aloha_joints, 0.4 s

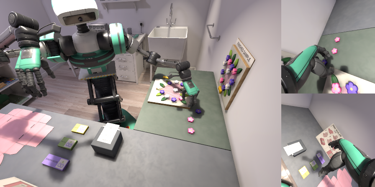R joints 109 40 -72 107 -106 98 -117, 487 -96 390, 0 0 -100, 100 0 0, 96, tips 15 -12 123, 21 106 124, 4 106 125, -13 107 122, -28 104 102. L joints -5 48 29 98 49 -71 1, 438 555 82, 0 -2 -100, -97 -25 1, 42, tips 15 -18 125, 24 -75 125, 6 -75 125, -10 -40 66, -21 -39 60. Torso joints 283. Base. Camera 961 198 667, -75 10 -65, 19 98 -7
[-0.084, 0.845, 0.511, 1.703, 0.863, -1.235, 0.023, 0.44, 0.015, -0.018, 0.125, 0.024, -0.075, 0.125, 0.006, -0.075, 0.125, -0.010, -0.040, 0.066, -0.021, -0.039, 0.060, 1.905, 0.704, -1.252, 1.868, -1.844, 1.708, -2.044, 1.00, 0.015, -0.012, 0.123, 0.021, 0.106, 0.124, 0.004, 0.106, 0.125, -0.013, 0.107, 0.122, -0.028, 0.104, 0.102, 0.283, 0.000, 0.000, 0.000]

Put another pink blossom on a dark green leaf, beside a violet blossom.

[0.250, 0.859, 0.178, 1.406, 0.837, -1.109, -0.034, 0.44, 0.015, -0.018, 0.125, 0.023, -0.075, 0.125, 0.006, -0.076, 0.125, -0.010, -0.040, 0.066, -0.021, -0.039, 0.060, 1.905, 0.704, -1.251, 1.869, -1.842, 1.709, -2.043, 1.00, 0.015, -0.012, 0.123, 0.021, 0.106, 0.124, 0.004, 0.106, 0.125, -0.013, 0.107, 0.122, -0.028, 0.104, 0.102, 0.283, 0.000, 0.000, 0.000]
